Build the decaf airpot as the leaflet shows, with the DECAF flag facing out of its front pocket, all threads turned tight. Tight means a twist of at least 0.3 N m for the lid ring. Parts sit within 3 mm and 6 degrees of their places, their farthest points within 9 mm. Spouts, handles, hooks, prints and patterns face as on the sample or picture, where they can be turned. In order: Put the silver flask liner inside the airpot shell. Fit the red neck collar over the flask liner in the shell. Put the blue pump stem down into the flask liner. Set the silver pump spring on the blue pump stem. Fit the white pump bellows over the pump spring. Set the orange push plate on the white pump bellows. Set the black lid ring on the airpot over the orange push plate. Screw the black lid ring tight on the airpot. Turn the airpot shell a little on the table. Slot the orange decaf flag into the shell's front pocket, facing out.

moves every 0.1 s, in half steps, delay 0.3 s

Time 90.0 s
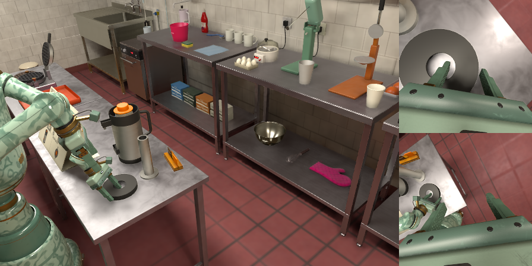C532 R410648457530595512538500407088e338619408 L394734513548587488476500403066e331657576

R506582566498474500460 L485452515492452517460
R506582568500472500483 L480458520492446517460
R506582568500470500500 L474468527493444515475
R508584568500468500500 L471476531495442515500
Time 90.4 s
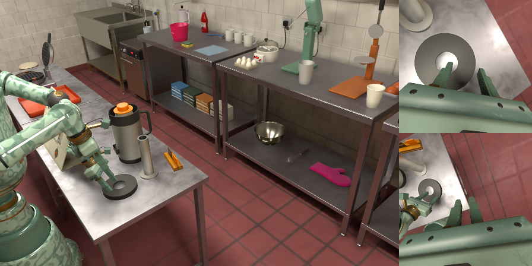C532 R412663468527595515551500414004e342623412 L392722515545589494494496400039e334650578

R506584568500468500500 L469482533497440512500e508470499
R506584568502468500500 L467488533499440510500
R508582566502470498500 L465498535501442508500
R508582566502470498500 L463506536501440506500
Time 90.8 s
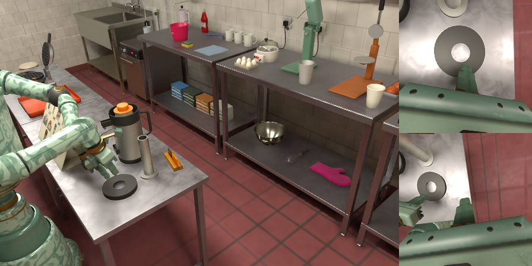C532 R413681483521595521569500428000e349630419 L387716521534594507537493407000e335645579

R506584568502470498500 L463516534503440506500
R506584568502472498500 L465524529504442504500
R508582564502476498500 L466528521506450501500
R508576560502478498500 L469526515506460501500
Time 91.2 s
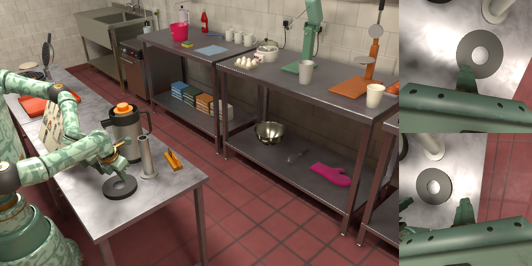C532 R415700498516595526584501446000e354639430 L379716528523595520574496433000e336642580

R505560548502486498500 L483514508502476500500
R503542534 L494504503e502496498
R502520518500498498500
hold
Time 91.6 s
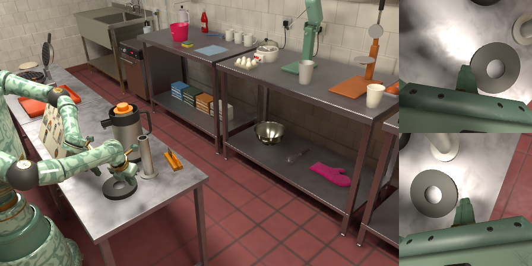C532 R416717512511595530593501462000e358649444 L373721532512595530593500462000e335646578

hold
hold
R500516504 L500516502
R501532510 L502534504
R500540516 L505544506
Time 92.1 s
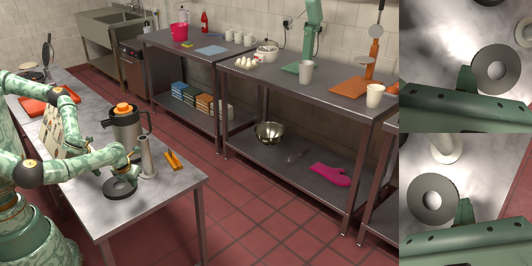C532 R417721515512595530593500464000e359652450 L372722533512595530593499463000e335646578

R500540516 L507544505
R497538514 L506540503502500500500
R495530511 L506532503
R493516509 L510520499
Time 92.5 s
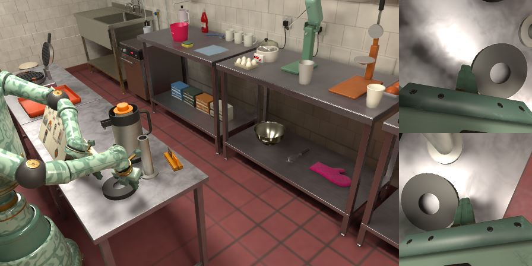C532 R417727517512595530593500464000e358655454 L373728533512595530593500464000e334650576

R489506507 L512508497
R485500507 L512500495
R486500505500502500500 L512498495
R485502507
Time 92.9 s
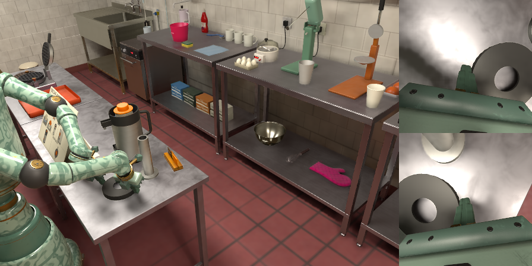C532 R416734520512595530593500464000e358658458 L375735534512594531593500464000e331654572

L512498497
hold
hold
R483476510 L510474497498504496500
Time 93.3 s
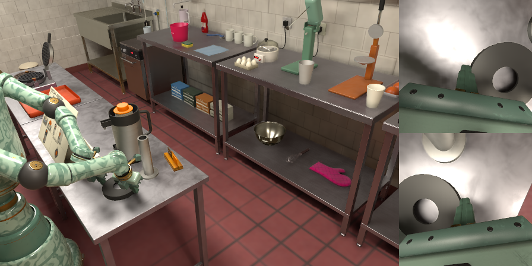C532 R416734520514594530593498462000e357658456 L376735533511594531594501465000e330654569

R483450508502500504500 L512448497498506496500
R482430506503506506500 L512426499498510498500
R480420506501510506500 L512414503498514498500
R481414508501510506500 L513408509498516496500
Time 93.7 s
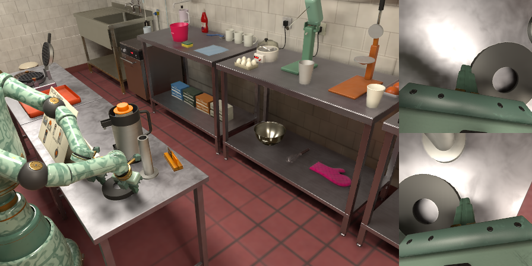C532 R415732519514595529593498462000e358657455 L376734533510594531593502464000e331653570

R481414512503512506500 L513408515496518496500
R482416518503512506500 L516410521496518498500
R484418522503512506500 L518410522498518498500
R484418526503514506500 L519412526498518498500
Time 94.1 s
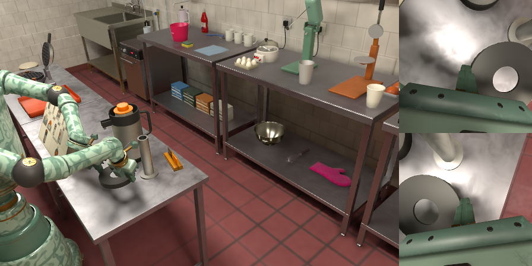C532 R415715518516595527589498455000e360649449 L377717535512595530590502457000e336642579

R485418528503514506500 L519414530498520498500
R487420533503514506500 L521416534496520496500
R489422535502514504500 L524418536496520496500
R490424539502516504500 L524420540498520498500
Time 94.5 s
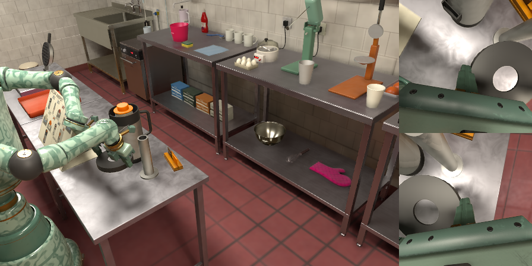C532 R414698520519595525583498445000e362640447 L378699541515595528585502447000e339629589

R490426541502516504500 L524422542498520498500
R490428545502514504500 L524424544498520498500
R491430549502514504500 L523428548498522498500
R489434553502516504500 L523432552498522496500e481470550
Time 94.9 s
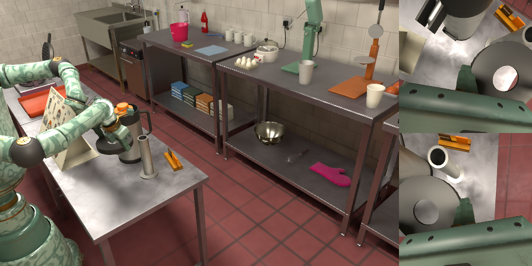C532 R415681525521595522575498434000e364631451 L382683550518595525577502436000e337617599

R487438557504516502500 L521436556498520496500
R486444564504514502500 L520442560498520496500
R487448570504514502500 L516446565498520498500
R483456576504514502500 L513454569500520498500
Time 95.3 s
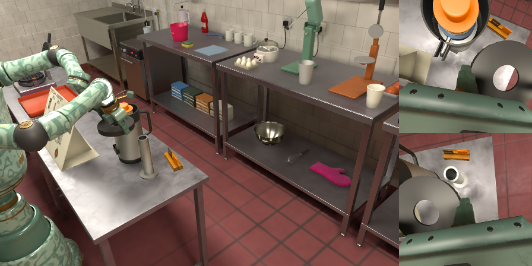C532 R415667533524595519566498425000e366623460 L386668562521595521567502426000e334609610

R481464578502514500500 L511462573500520496500
R480474582502514500500 L509472575500518496500
R478484584504514502500 L507482578500518498500
R478498586504512502500 L505496578500518498500
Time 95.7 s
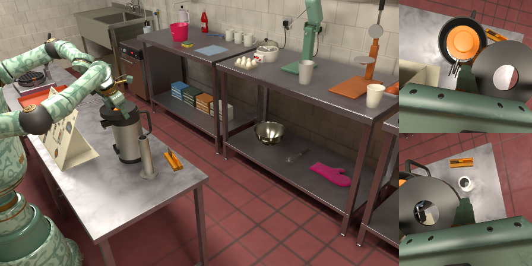C532 R415656545526595516556499417000e366616473 L390658578524595519557501418000e327603621

R478512582504512500500 L503512574500516498500
R476532567504510500500 L501530556500514498500
R478546546502508500500 L501542534500512498500
R486548525 L501546510498510498500
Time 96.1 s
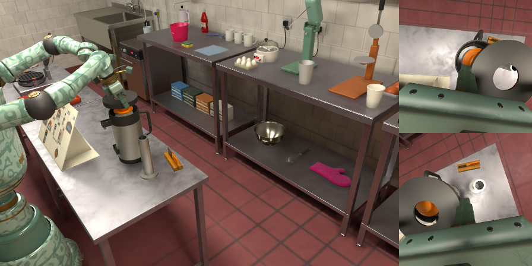C532 R412653561529595513545499411000e363613490 L391654596527595516547501412000e320603633

R489542513 L502542496
R491526509 L501526492
L499506490500502498500
hold
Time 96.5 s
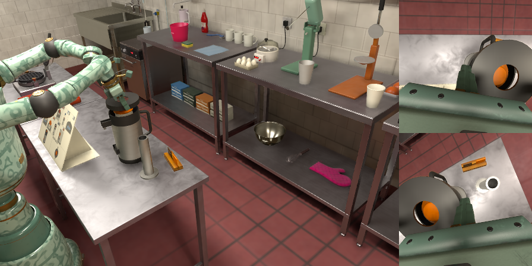C532 R410662570530595511539498408000e360617499 L391663606529595514541501409000e316609640

hold
L501498490498502498500
L501498490
R487498507 L497496490
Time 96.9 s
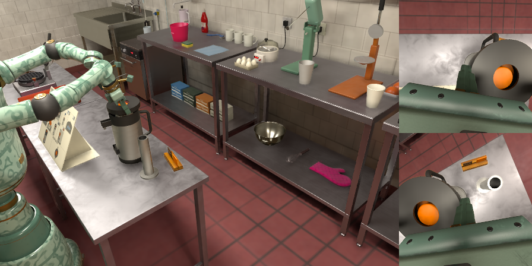C532 R410666570530595512539499408000e360620499 L391667606529595514541501409000e316611640

R483498508 L491498489
R485508507 L493508489
R489518509 L497518490
R493522509 L501520492
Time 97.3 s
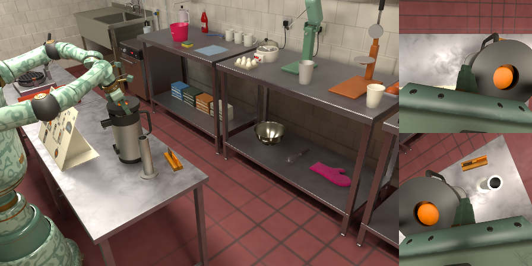C532 R409666570530595512539499408000e361620498 L391667606529595514541501409000e316611640

R493518509 L501516492
R491512509 L501512490
R491508507 L501508490
hold
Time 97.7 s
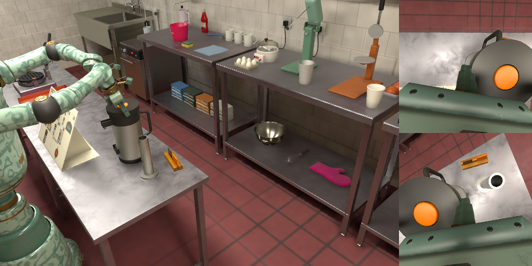C532 R408669570530595512539499408000e361622498 L390670606529595514541501409000e315613641

hold
R503504488e504512484 L491500511
R513500465 L479496536498502500500
R524492433 L468486567496492500500
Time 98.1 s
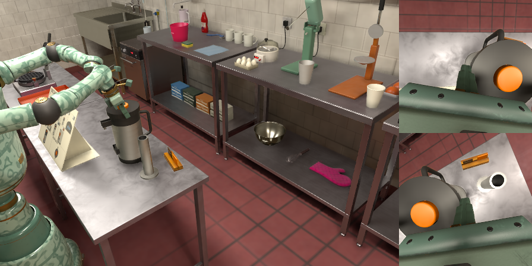C532 R408670570531594512539499408000e361623497 L390672606530594514541501409000e315614641

R524486415 L462478584492482499500
R519486406 L461470592486466499500
R515486402500498500500 L464462590482452502540
R509486401 L477452575482446502540
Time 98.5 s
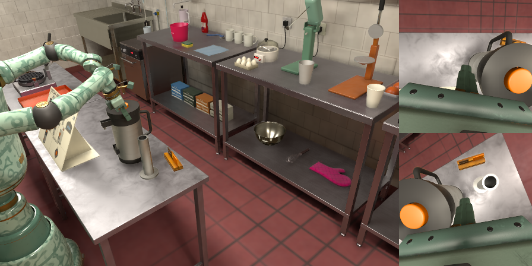C532 R411670563530595513540500408000e364624490 L386671614529595513542500409000e310613647

R502488399500498500540 L491442551484448504540
R496490398500496500540 L507436515484448504540
R492490398500496502540 L524436480484448502540
R488490399500498502523 L535444448484440504524
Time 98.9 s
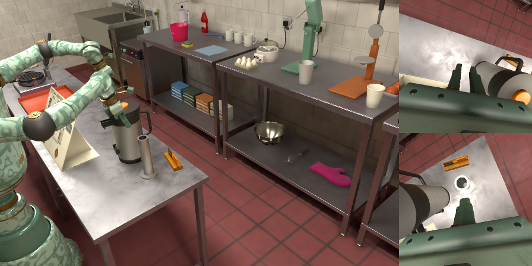C532 R415668542530594513541500409000e366623469 L380663633525596510569490428033e298612654

R482492399 L541454424484430506500
R478492400498498500500 L542466410484426506500
R477490402 L539478404484426504500
R477488402500498502500 L535490400486428503500
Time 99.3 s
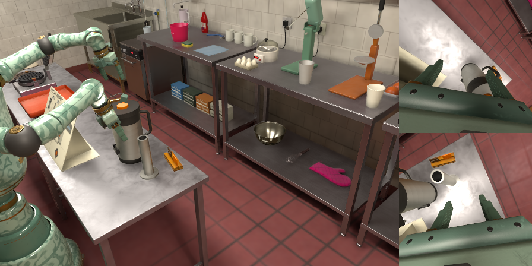C532 R413665520530594515543500410059e363622447 L384650631519598508592485464096e305606648

R481486403500496502500 L531502399488428505500
R485484405 L529518399489430507500
R487486411 L525532405491434507500
R489488431 L517548428492442505500
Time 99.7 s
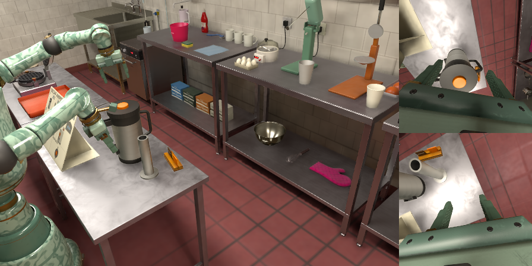C532 R409664498530594515544500410059e355622428 L393645610510599505597489521096e320603632

R491492453498498500500 L510560453494450505500
R494496476 L504560480496462504500
R497498494500500500500 L501550494496474502500
L500528500498486500500
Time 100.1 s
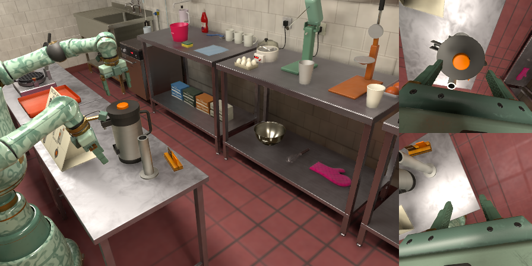C532 R406661479529594515545501411059e345621415 L398652590503600502575497566096e331608617

L498508502
hold
hold
hold
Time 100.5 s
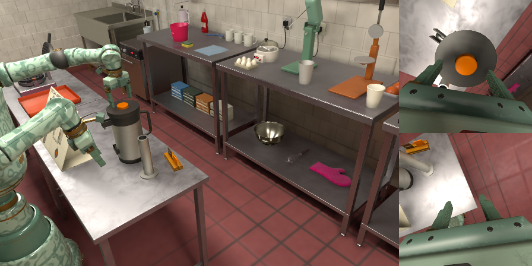C532 R405660476529595515546500411059e343621413 L399662587500600500559500580096e333615615

hold
hold
R498500500
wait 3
L500508500
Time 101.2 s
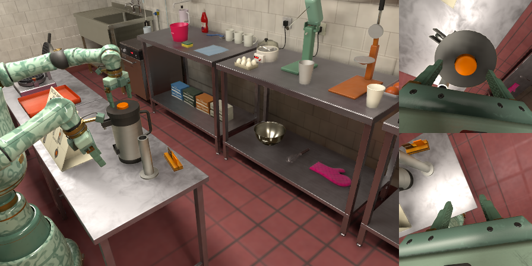C532 R405660476529595515546500411059e343621413 L399662587500600500560500580096e332615616

L500518500
L500526500
L500528500
L500526500
L498522500500508500500
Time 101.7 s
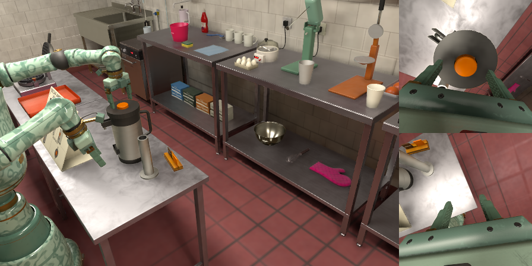C532 R405660476529595515546500411059e343621413 L399664587500600500560500580096e333616616

L498522500502544500500
R502500502 L500522500504584500500
L500522502504602500500
L500522500504606500500
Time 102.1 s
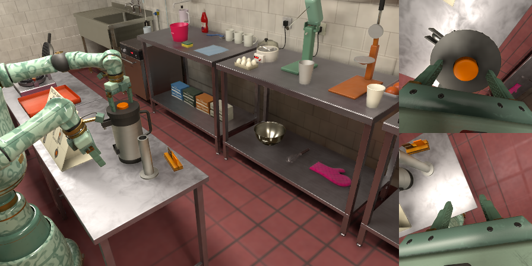C532 R405660476529594515546500411059e343621413 L399668587500600499561501579095e333618616

L500520500504606500500
L500520500504606498500
L500520500504608498500
L500522500502606500500
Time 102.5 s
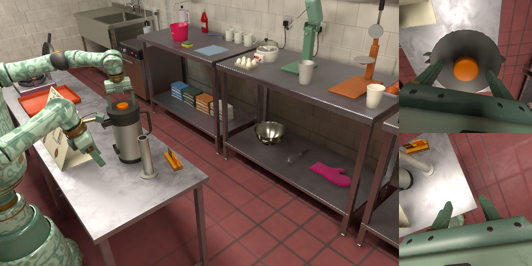C532 R405660476529594515546500411059e343621413 L399668587499600499598501521095e333616616

L500522500500606500500
L500522500502606500500
L500522498502606502500
L500522498502606502500
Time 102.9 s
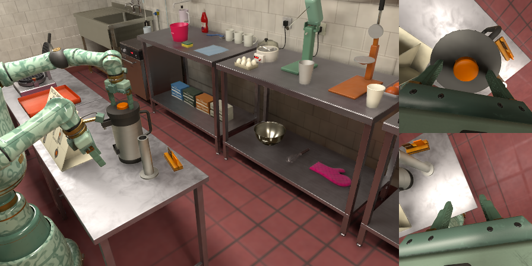C532 R405660476529594515546500411059e343621413 L399668587500600500583500444095e332614615

L500522498502606502500
L500522498502606504500
L500522498504606504500
L500522498504606502500
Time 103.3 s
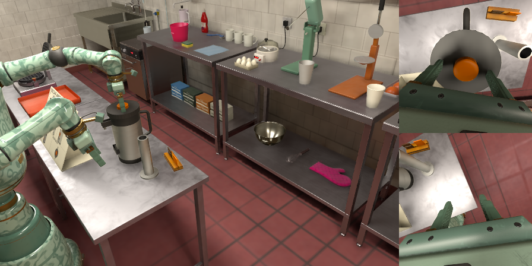C532 R405660477529594515546500411059e343621413 L399668587501600500518499402095e332612616

L500522498504606500500
L500522498504606500500
L500522498506606499500
L498522498504606500500
